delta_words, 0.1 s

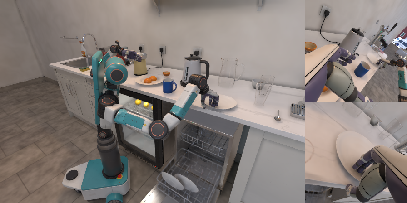R 311 490 851, 5 100 3, 86 -6 50, 39, tips 15 22 122, 21 75 123, 4 76 123, -13 73 119, -28 75 107. L -164 280 1275, 31 33 -89, -94 -3 -34, 93, tips 15 10 122, 21 -103 119, 4 -105 123, -13 -106 119, -28 -102 98. Camera 1232, -2 47 88, 100 5 0

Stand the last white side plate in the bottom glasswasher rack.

R left 22 down 5 near 14 tipaway 0 close 3t500499500i500498500m500496500r500500500l500500500 L near 1
